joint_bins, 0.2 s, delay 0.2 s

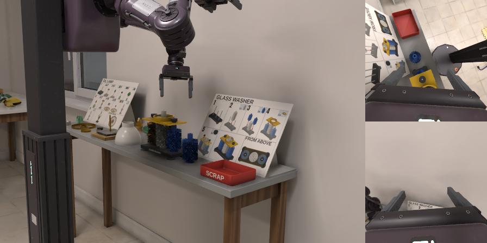R joints -12 66 51 144 -66 -16 -73, 474 -283 1358, 92 23 -32, 26 -96 5, 110. L joints 86 16 -102 87 -63 16 -132, 426 -60 1018, -23 -33 -92, -90 43 7, 110. Torso joints 875. Base. Camera -641 -1403 1221, 62 76 -18, 77 -63 1

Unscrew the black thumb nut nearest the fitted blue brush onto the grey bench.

128 128 128 128 128 128 128 255 136 115 111 128 127 115 127 255 128 128 128 128
